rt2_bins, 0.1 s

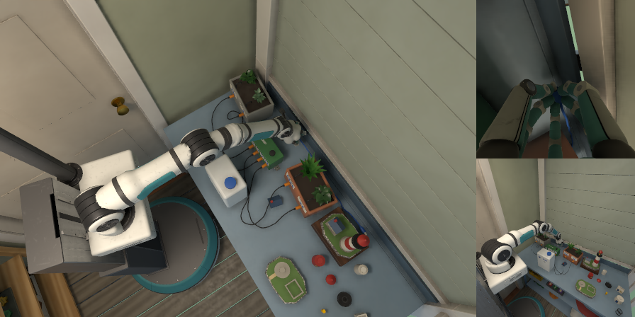R 838 186 72, 44 10 -89, 48 -86 14, 20, tips 0 -18 146, 17 -4 146, 12 13 146, -11 13 146, -9 -3 146. Base. Camera 445 -303 1474, 7 32 -95, 95 -32 -4

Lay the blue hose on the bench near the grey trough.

0 127 132 141 128 126 128 247 128 128 128 128 128 128 128 128 128 128 128 128 128 128 128 128 128 128
